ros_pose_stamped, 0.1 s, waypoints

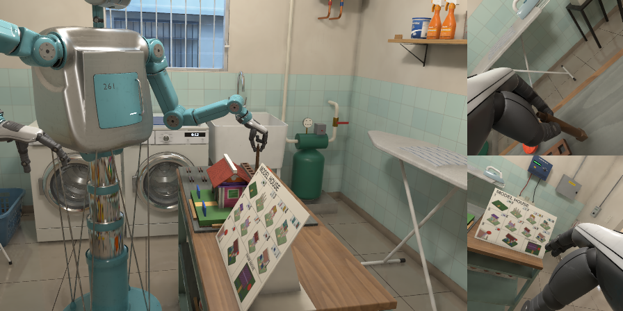R 337 -431 1131, 16 36 -92, 88 38 30, 96, tips 15 -12 123, 21 106 124, 4 106 125. L 414 505 998, 0 1 -100, -69 -72 -1, 3, tips 15 -33 124, 16 -58 125, 7 -44 65. Base. Camera 1279 -980 1450, -53 80 -27, 83 56 4
right_pose: {position: {x: 0.3369, y: -0.4310, z: 1.1306}, orientation: {x: -0.520, y: -0.830, z: -0.199, w: 0.031}}
right_gripper: {position: 0.0960}
right_thumb: {thumb_x: 0.0150, thumb_y: -0.0120, thumb_z: 0.1231}
right_index: {index_x: 0.0212, index_y: 0.1056, index_z: 0.1242}
right_middle: {middle_x: 0.0041, middle_y: 0.1063, middle_z: 0.1253}
left_pose: {position: {x: 0.4137, y: 0.5053, z: 0.9976}, orientation: {x: -0.928, y: 0.373, z: -0.001, w: 0.003}}
left_gripper: {position: 0.0028}
left_thumb: {thumb_x: 0.0154, thumb_y: -0.0333, thumb_z: 0.1240}
left_index: {index_x: 0.0158, index_y: -0.0581, index_z: 0.1253}
left_middle: {middle_x: 0.0066, middle_y: -0.0440, middle_z: 0.0652}
base: {forward: 0.0000, left: 0.0000, turn_left: 0.000}

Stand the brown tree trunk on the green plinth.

right_pose: {position: {x: 0.3367, y: -0.4307, z: 1.1296}, orientation: {x: -0.520, y: -0.830, z: -0.200, w: 0.031}}
left_pose: {position: {x: 0.4657, y: 0.4262, z: 1.0389}, orientation: {x: -0.927, y: 0.375, z: -0.002, w: -0.001}}
left_gripper: {position: 0.0000}
left_thumb: {thumb_x: 0.0158, thumb_y: -0.0405, thumb_z: 0.1218}
left_index: {index_x: 0.0166, index_y: -0.0512, index_z: 0.1231}
left_middle: {middle_x: 0.0067, middle_y: -0.0450, middle_z: 0.0626}
base: {forward: 0.0002, left: 0.0000, turn_left: -0.001}
